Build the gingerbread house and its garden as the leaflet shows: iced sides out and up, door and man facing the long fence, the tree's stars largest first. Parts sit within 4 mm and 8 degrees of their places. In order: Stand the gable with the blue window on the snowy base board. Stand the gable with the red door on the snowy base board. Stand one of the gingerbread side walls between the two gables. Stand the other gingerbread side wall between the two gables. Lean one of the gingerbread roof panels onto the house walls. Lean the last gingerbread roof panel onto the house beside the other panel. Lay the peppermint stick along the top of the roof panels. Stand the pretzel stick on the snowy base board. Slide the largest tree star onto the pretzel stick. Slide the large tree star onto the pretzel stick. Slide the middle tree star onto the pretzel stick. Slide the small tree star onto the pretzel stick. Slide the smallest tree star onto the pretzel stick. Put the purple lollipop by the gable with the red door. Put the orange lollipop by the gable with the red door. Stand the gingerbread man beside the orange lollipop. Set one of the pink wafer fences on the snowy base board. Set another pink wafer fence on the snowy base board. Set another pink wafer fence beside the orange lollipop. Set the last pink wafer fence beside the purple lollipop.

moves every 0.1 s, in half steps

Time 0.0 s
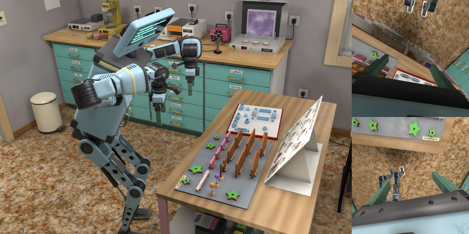C530 R477696586501600500487500401110e408648550 L512701670500600500511500599110e510664745

hold
B502498497
B505494489
B510488478
B516482468
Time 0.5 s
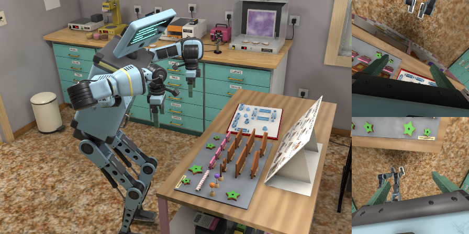C530 R474696579501600499483500402110e405648547 L513701661500600500516500599110e514664738

B521477458
B524472450
B527468444
B529466439
B530464435
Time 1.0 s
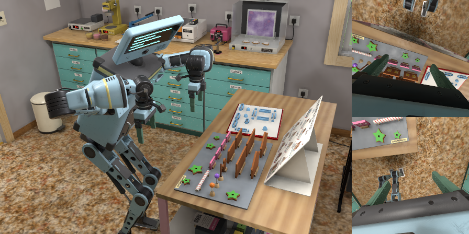C530 R461696548501600500463500407110e388648532 L517701620500600500536500593110e532664698

B530463434
B530463435
B529465438
B527468442
B524471448
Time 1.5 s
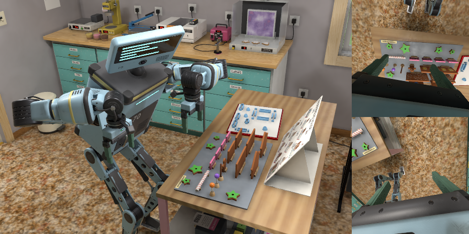C530 R438696516501600500442500419110e363648519 L509701573500600500557500582110e543664645

B521475456
B517480464
B512486474
B507492485
hold
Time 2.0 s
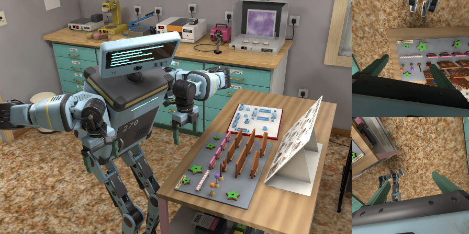C530 R425696505501600500434500425110e349648515 L502701554500600500565500576110e543664618

hold
hold
hold
hold
L506490500500496500460
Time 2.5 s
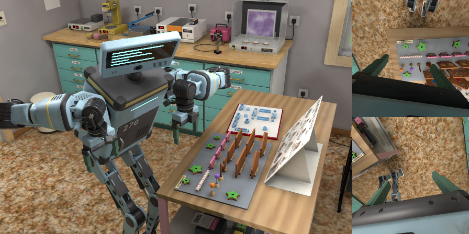C530 R426696505500600499434500425110e349648515 L503701555500600500565500576110e543664618

L516482502500490500460e499476509
L535486505500476500460e505464524
L556494505500460500460
L575506508500448500460
L586518510500442500469
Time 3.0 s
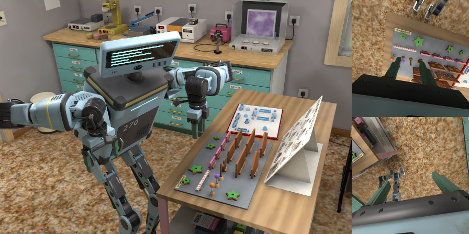C530 R426696505500600499434500425110e349648515 L517700556500600500535500593042e546660624

L589522511500438500500
L589524511500436500500
L588524509499438498500
L588524509499438498500
L588524509500438500500
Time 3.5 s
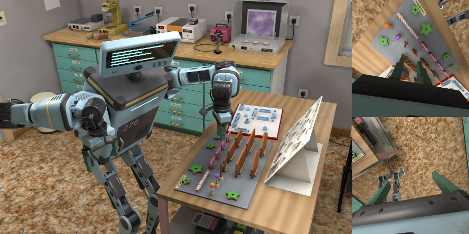C530 R426696505500600499434500425110e349648515 L542706559500600500476500597032e553664633

L589524511500438500500e511504521
L589524511499438498500e509506518
L589522511501438497500e506508510
L586526510502438499500
L583522507499442498500
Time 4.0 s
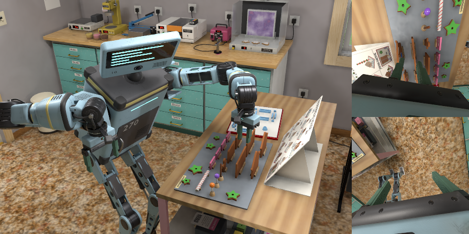C530 R426696505501600499434500425110e349648515 L566713562500600500425500566032e555666637

L573526509499448498500
L561524507500458500500
L541526505500472500500
L522526502499484498500
L511516500
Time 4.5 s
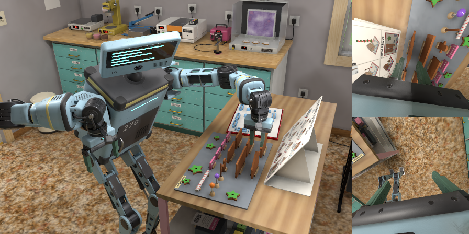C530 R426696505500600499434500425110e349648515 L578720563500600500409500541032e555671636

L503506501500498500500
hold
hold
L499500498
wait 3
L499510498
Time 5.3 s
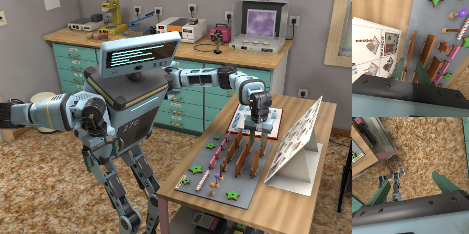C530 R426696505500600499434500425110e349648515 L578720563500600500409500541032e555671636

L498524496
L498542496498500501500
L500554496
L501552497
L500542500
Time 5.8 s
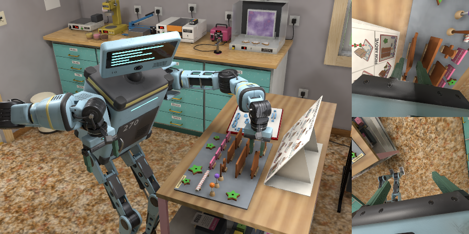C530 R426696505500600499434500425110e349648515 L578731562499600500409500541032e556677636

L498528501
L498516501
hold
hold
L502500499499500498468
